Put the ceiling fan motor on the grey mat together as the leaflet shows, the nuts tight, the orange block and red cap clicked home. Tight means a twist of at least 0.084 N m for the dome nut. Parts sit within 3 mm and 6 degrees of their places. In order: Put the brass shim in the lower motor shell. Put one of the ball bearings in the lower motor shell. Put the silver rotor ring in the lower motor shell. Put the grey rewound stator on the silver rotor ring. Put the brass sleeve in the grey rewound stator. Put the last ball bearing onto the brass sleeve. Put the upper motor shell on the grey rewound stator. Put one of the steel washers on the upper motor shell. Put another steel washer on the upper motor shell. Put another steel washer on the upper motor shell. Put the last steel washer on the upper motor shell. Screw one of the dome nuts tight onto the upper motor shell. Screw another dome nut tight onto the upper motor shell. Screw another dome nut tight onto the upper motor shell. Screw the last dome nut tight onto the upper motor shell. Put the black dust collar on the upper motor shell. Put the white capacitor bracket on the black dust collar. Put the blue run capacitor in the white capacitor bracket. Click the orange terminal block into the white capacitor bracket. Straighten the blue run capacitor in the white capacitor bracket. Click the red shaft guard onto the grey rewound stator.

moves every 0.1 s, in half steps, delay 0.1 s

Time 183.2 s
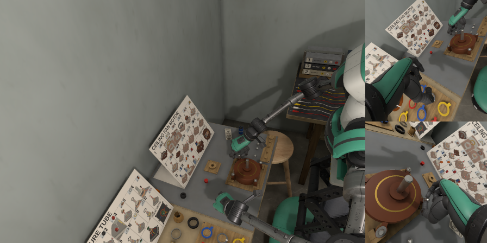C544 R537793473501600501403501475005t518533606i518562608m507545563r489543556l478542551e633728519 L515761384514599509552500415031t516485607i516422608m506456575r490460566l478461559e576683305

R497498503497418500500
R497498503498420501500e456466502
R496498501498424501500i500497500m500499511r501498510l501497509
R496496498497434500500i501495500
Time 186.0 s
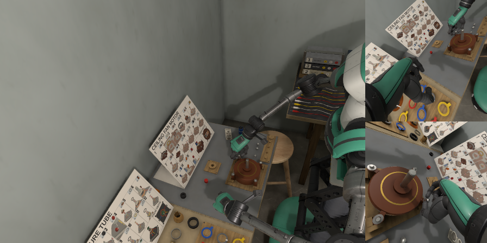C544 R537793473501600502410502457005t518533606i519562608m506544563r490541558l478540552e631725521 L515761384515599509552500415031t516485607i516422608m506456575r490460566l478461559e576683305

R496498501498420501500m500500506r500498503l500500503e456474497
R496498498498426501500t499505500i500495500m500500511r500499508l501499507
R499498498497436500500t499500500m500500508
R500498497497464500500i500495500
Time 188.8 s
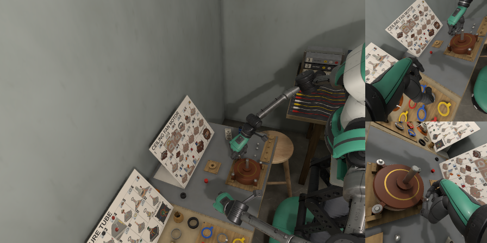C544 R536793473501600501422501438005t518533606i518562608m507543569r490540560l478540555e626719523 L515760384514599509552500415031t516485607i516422608m506456575r490460566l478461559e576682305

R497498500497426500500t499504500i500495500m500501505r500500506l501499505
R497498497498438501500t499505500
R499498496498454501500t499500500i500498500
R500498497498476501500t501503498i501497498r499500500l500499500
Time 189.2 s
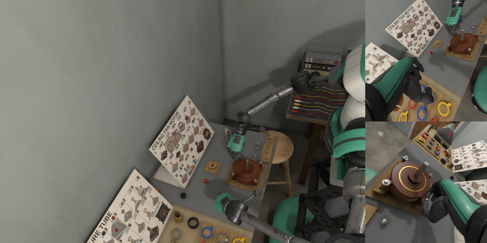C544 R536792473500600501454500411002t517534607i518559608m507544574r490540566l479539560e621719520 L515761384515599509552500415031t516485607i516422608m506456575r490460566l478461559e576682305

Rt501508495i501493495m500500497r500500497l500500497
R500500500t501512494i502490494
Rm500500497r500500497l501501497
R500500500502508499500t501512494i502489494m500500497r500500497l501501498
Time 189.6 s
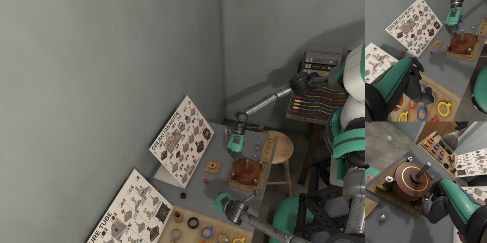C544 R536792473499600500460500408002t518534606i518558607m507544571r490540563l479539557e619719518 L515760384514599509552500415031t516485607i516422608m506456575r490460566l478461559e576682305

R500500500502524499500m500500497r500500497l501501498
R501500502502544499500m500500497r500500497l500500498e522492524
R501500502500564500500m500500497r500500497l500500498e534498524
R503500500500574500500e546518512
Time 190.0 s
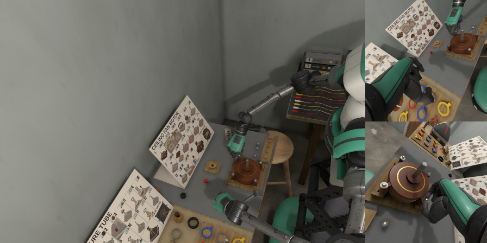C544 R536792473500600501440501420002t518535606i518558608m507544568r490540560l479540554e622718521 L515761384515599509552500415031t516485607i516422608m506456575r490460566l478461559e576683305

R503500500500578500500m500500497r500501498l500501498
R503500500500580500500
R504500499500582500500m500500497r500501498l500501498
R504500499502592499500
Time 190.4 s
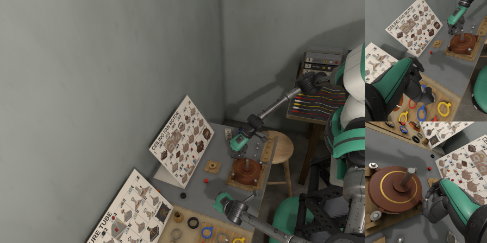C544 R536792474500600500406500466002t518535606i518559608m507544564r490541558l478541552e630723522 L515761384515599509552500415031t516485607i516422608m506456575r490460566l478461559e576682305

R504500499502606499500
R504500499503614500500m500501500r499502499
R504500499503614500500e478552415
R504500499502610499500
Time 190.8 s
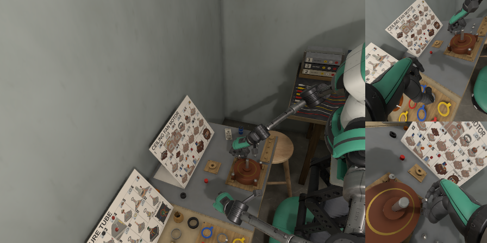C544 R537792474500600500409500542002t518535606i518559608m507545563r490542556l478542551e633735511 L515760384515599509552500415031t516485607i516422608m506456575r490460566l478461559e576682305

R504500499502600499500t501509495i502490494
R502500499502534499500t500504498i501496498
R500500500502456499500t500499500i500501500r500499500e514488540
R500500500502408499500
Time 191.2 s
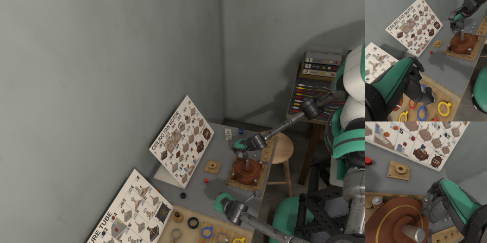C544 R537792473499600500435500576002t518535606i518559608m507545563r490543556l478542551e628741497 L515761384515599509552500415031t516485607i516422608m506456575r490460566l478461559e576682305

R500500503499392498500t500498500i500502500
R500502500499386498500t500498500
R499500498499388498500i500501500e503440574
R498500501497398500500
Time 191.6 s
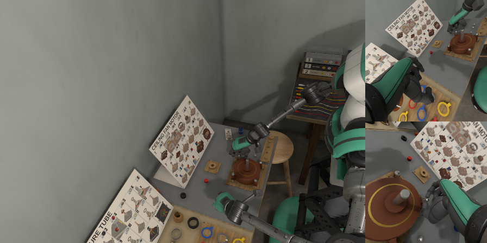C544 R537793473501600501400500507005t518533606i518561608m507545563r490542556l478542551e634733513 L516760384514599509552500415031t516485607i516422608m506456575r490460566l478461559e576683305

R498498504497408500500t500501500m500499502r500500501l500499501
R497500503497416500500t500501500m500499505r500499504
R497500503498418501500t499500500m500498507l501498505
R496500501498420501500i500500499m499499507r500499507l501499504
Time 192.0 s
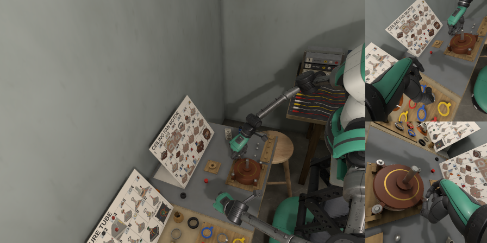C544 R536793473501600501418501443005t518533606i518561608m507544567r490541558l478541552e629722523 L515760384514599509552500415031t516485607i516422608m506456575r490460566l478461559e576683305

R497498500497426500500t500504500i501494499m499500506r500499507l501499507
R497496497497436500500
R500498497497464500500t501501500i499500500e476496486
R502500499500506500500t500503497i500498497r500500499l500500499
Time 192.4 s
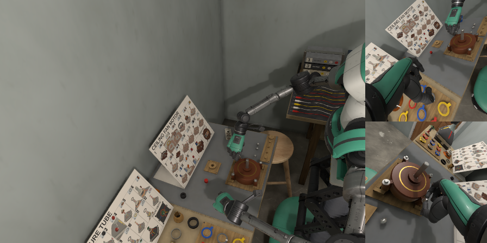C544 R536792473500600500455500411002t517534607i519558608m506543574r490540566l479539559e621719520 L515761384515599509552500415031t516485607i516422608m506456575r490460566l478461559e576683305

R501500502502542499500t501509495i501493495m500500497r500500497l500500497
R503500500500564500500t501512493i502489494e536506520
R503498500500574500500t501511494m500500497r500500497l501501497e547522511
R504498499500578500500t501512494i502489494m500500497r500500497
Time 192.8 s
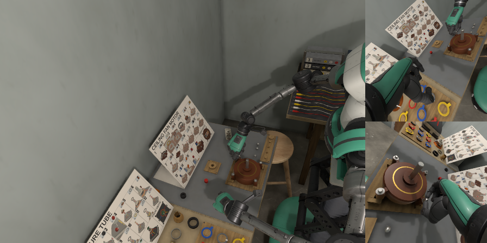C544 R536793473500600501428501430001t518535606i518559607m506543571r490540563l479539557e624719522 L515760384515599509552500415031t516485607i516422608m506456575r490460566l478461559e576682305

R504500499500580500500m500500497l501501498
R503500497500582500500m500500497r500500497l500500498
R503500497503594500500m500500497l500500498
R503498497503606500500
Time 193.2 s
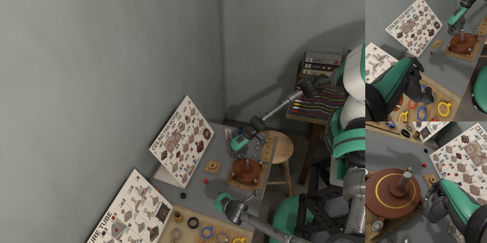C544 R536793474501600500401501483001t518535606i518559608m506544567r490540560l479540554e632726521 L515760384515599509552500415031t516485607i516422608m506456575r490460566l478461559e576682305

R503498497503612500500m500500497r500501498l500501498
R503500497503614500500e477550414
R503500497503612500500
R503498497503594500500t501508496i502491495m500501499r500501499
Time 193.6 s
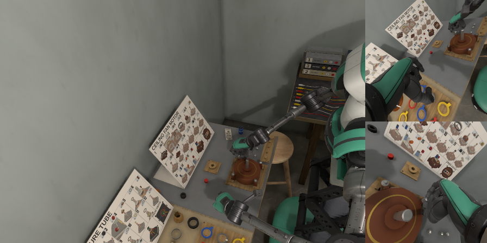C544 R537792474500600500421500561001t518536606i518559608m506544564r490541558l479541552e632738506 L516760384514599509552500415031t516485607i516422608m506456575r490460566l478461559e576682305

R502498499502524499500t500503499i501497499m500501500r499500500
R498498501502450499500t500499500i500501500m500500501r500500501e516486546
R498500501499406498500t500498500
R498500501499392498500t500498500i499502500
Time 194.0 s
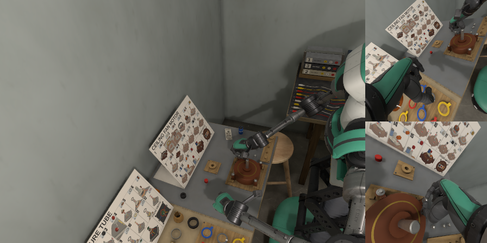C544 R537792473500600501421499562002t518535606i518560608m506544564r490541558l479541552e630740501 L515761384515599509552500415031t516485607i516422608m506456575r490460566l478461559e576683305

R498500501500388500500e520448582
R499500498497388500500
R498500501497398500500
R497498503497410500500m500499504r500500502l500499503
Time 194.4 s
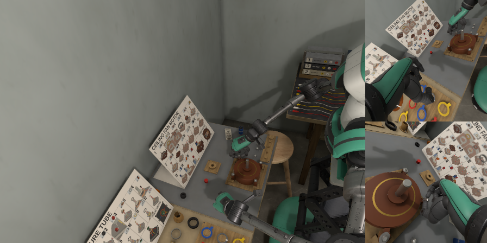C544 R537793473501600501401501485004t518533606i518561608m506544565r490541558l479541552e633730517 L515760384514599509552500415031t516485607i516422608m506456575r490460566l478461559e576682305

R497498503497416500500t500499500m500500506r500500504
R497498503498420501500m500500506
R496500501498420501500m500500502l501498503
R496498498497426500500t500505500i501494499m500500504r500500505l501499505
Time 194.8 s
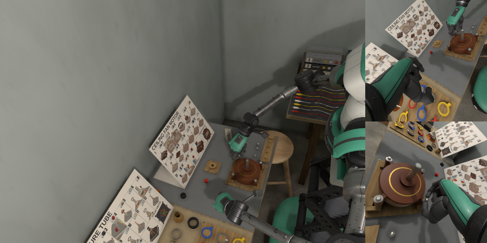C544 R536793473500600502428501431005t518533606i518562608m506543571r490541562l478540555e627720523 L515760384514599509552500415031t516485607i516422608m506456575r490460566l478461559e576682305

R497498497497438500500e462496479
Rt500499500i501497499
R500500500500510500500t500503498i500497498m500501500r500500499
R501500502500544500500t500509495i501493495m500500497r500500497l500500498
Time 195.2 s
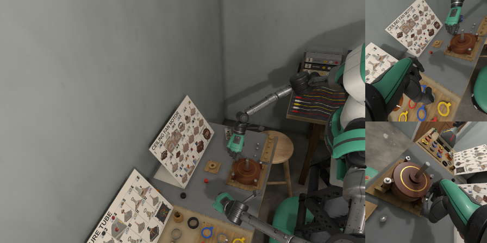C544 R536792473500600501455501411003t518533607i519559608m506543574r490541566l479539560e620719519 L515761384515599509552500415031t516485607i516422608m506456575r490460566l478461559e576683305

R504500502500566500500t501513493i502490494e539506520
R504500502500576500500m500500497r500500497l501500497e546522509
R504500499500580500500t502512494i503488494m500500497r500500497
R504500499500582500500m500500497l501500497
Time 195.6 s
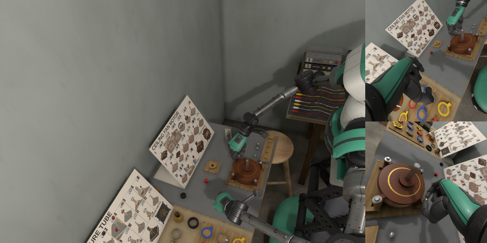C544 R536792474501600501414501449002t517535606i520559608m506543570r491541562l480539556e629722522 L515760384515599509552500415031t516485607i516422608m506456575r490460566l478461559e576682305

R505500496502586499500i501488493m500500497r499500497
R505500496503598500500m500500497l500500498
R505500496503608500500m500500497r500501497l500500498
R503498497503614500500
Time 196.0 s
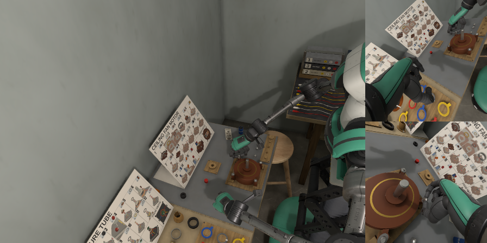C544 R537793474501600500402501517001t518535606i520559608m506543566r490541559l479539554e634733514 L515761384515599509552500415031t516485607i516422608m506456575r490460566l478461559e576683305

R503498497503614500500m500501498r500501498l500501498
R503500497503610500500e460534409
R503500497503584500500t501508496i500491495
R500498500502508499500t500502499i500498499m500499501l500499501
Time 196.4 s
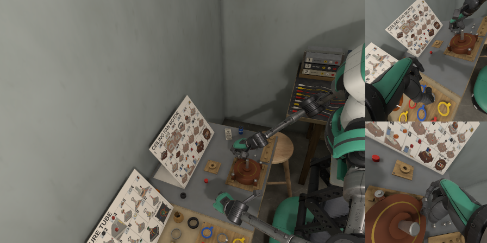C544 R537792474499600500436500576001t518536606i520559608m506544564r490541557l479540552e630740500 L515761384515599509552500415031t516485607i516422608m506456575r490460566l478461559e576683305

R498498501502438499500t500499500i500501500r500500501
R498500501500402500500t500498500
R498500501499390498500t500498500i500502500e527456588
R500500500499386498500
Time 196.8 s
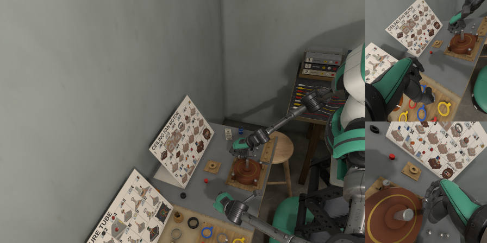C544 R537792473500600501409500541003t518534606i520560609m506543565r490541558l478539553e632738505 L516760384514599509552500415031t516485607i516422608m506456575r490460566l478461559e576683305

R500500500497390500500
R497500500497400500500i500501500m500500501r500500501l501500501
R496498501498408501500m500500502
R497498503498414501500m500500503r500500502l501500502
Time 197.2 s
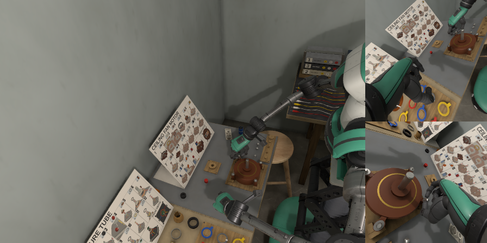C544 R536793473501600501406501466004t518533606i520561608m506543565r490541559l479539553e632727520 L515761384515599509552500415031t516485607i516422608m506456575r490460566l478461559e576683305

R497498503497418500500i499500499m500500505r500500503l500500503e458460508
R496498501497420500500t499501500i498498499m500500508r500499507l500500505
R497498500498430501500t500505500i499495500
R499498496497442500500l500500503
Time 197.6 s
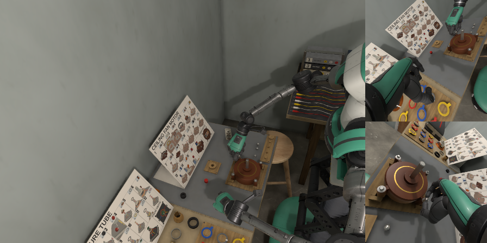C544 R536793473500600501442501419003t518533606i518561608m506543573r490540564l479539558e624719522 L515760384514599509552500415031t516485607i516422608m506456575r490460566l478461559e576682305

R500498497497464500500t500500499i500499499
Rt500504497i501495496m500500498r500500498l500501499
Rt501510494i502492494m500500497r500500497l501500497
Rt501512494i502490494m500500497l501500497
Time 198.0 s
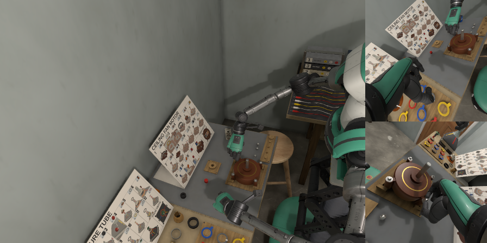C544 R536792473500600500460500408002t518535606i519559607m506543573r490540565l479539559e620720518 L515761384515599509552500415031t516485607i516422608m506456575r490460566l478461559e576682305

Rm500500497r500500497l501500497
R500500500500516500500t501512494i501489494m500500497r500500497
R500500500500536500500m500500497l500500498
R501500502502554499500m500500497r500500497l500500498
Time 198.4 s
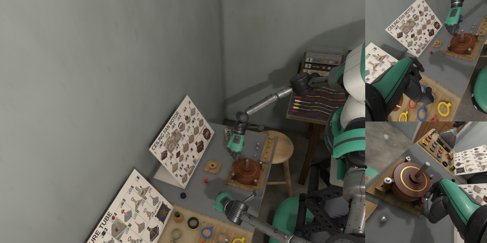C544 R536792473500600500453500412001t518535606i518559608m506543569r491540561l479539555e620720519 L515761384515599509552500415031t516485607i516422608m506456575r490460566l478461559e576682305

R501500502502568499500
R503500500500574500500m500500497r500500497l500501498
R503500500500578500500
R503500500500580500500m500500497r499501498l500501498
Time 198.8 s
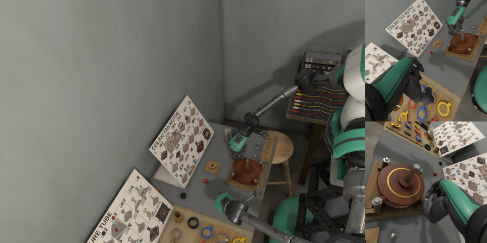C544 R536792473500600501417501445001t518535606i518559608m506543566r491540558l479540553e627719523 L515761384515599509552500415031t516485607i516422608m506456575r490460566l478461559e576682305

R504500499500586500500
R504500499502598499500
R503500500502608499500i502488493m500501499r500502499l500501499
R503500500503614500500
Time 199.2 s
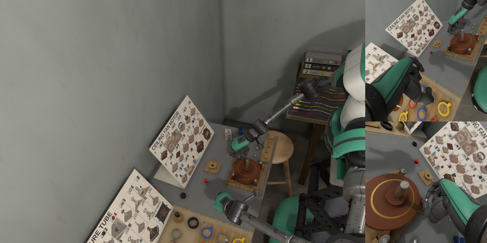C544 R536792474500600500400500509001t516535606i518560608m506543564r490541557l478541551e633728518 L515761384515599509552500415031t516485607i516422608m506456575r490460566l478461559e576682305

R504502499503614500500e471548413
R503502497502612499500
R502502496503578497500t503508496i501494497
R500502497503500497500t501501500i500499500
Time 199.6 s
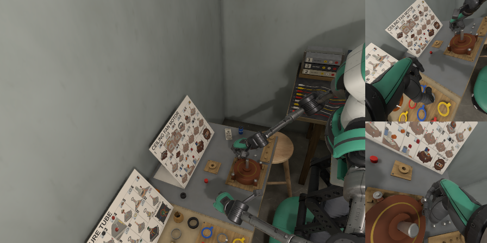C544 R537792474499600500437500577001t514535606i518558607m506544563r490542556l478542551e629739501 L516760384514599509552500415031t516485607i516422608m506456575r490460566l478461559e576682305

R499502498500432497500t501499500i500501500
R499502498499400498500t501498500i500502500e531466583
R500502500499390498500t500498500
R500502500499386498500i500502500
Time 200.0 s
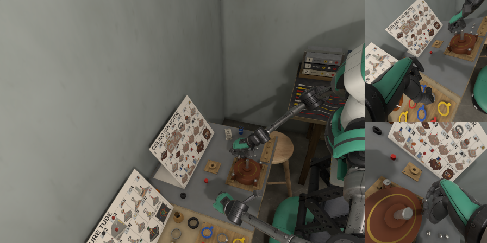C544 R537792473500600501408499539003t515534606i518560607m506544563r490542556l478542551e631736508 L516760384514599509552500415031t516485607i516422608m506456575r490460566l478461559e576682305

R499500498499390498500
R498500501497402500500m500500501r500500501l500500501
R497498503497414500500t502499500m500499505r500498503l500499501
R498498504497420500500m500498507r500498506l501498505
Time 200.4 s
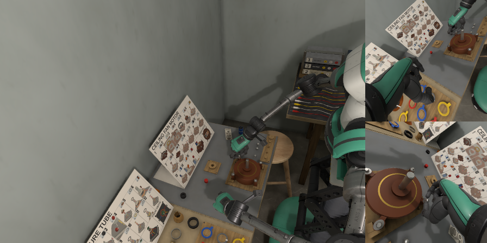C544 R536793473501600501407501465005t515533606i518561607m506544564r490542557l478541551e631725521 L515760384514599509552500415031t516485607i516422608m506456575r490460566l478461559e576683305

R497498503497420500500m500499507r500499504l500499503
R496500501498422501500t501500500m500501506l501499505
R496498498498430501500r500500502l500499504
R499498496497442500500l501499504
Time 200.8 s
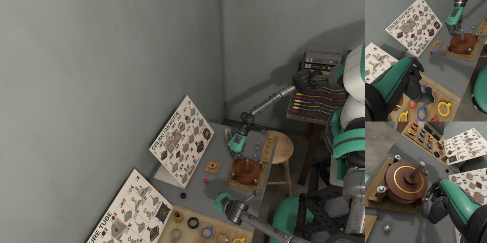C544 R536793473500600501441501419005t517532606i518562608m506543572r490541562l479539556e624718522 L515760384514599509552500415031t516485607i516422608m506456575r490460566l478461559e576683305

R500498497497462500500m500500501r500500502l500500502
R500498500r500500502
Rr500500502
Rr500500502
